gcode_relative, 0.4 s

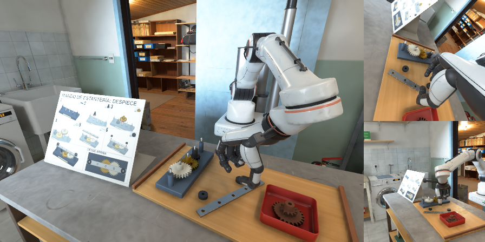R 652 126 947, 0 1 -100, -51 -86 -1, 21, tips 24 36 155, 24 95 156, 9 62 105, -14 57 94, -30 55 84. Base. Camera 1104 210 1306, -80 -46 -38, -49 87 -2

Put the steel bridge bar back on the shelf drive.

G91 G1 X0.3 Y-0.2 Z-7.0 A1.7 B-1.2 C0.5 S18.4
M100 (thumb) 0.0 0.6 -0.2
M100 (index) 0.2 2.5 0.6
M100 (middle) 0.0 -0.1 1.6
M100 (ring) 0.0 -0.1 1.3
M100 (little) -0.3 0.0 1.7
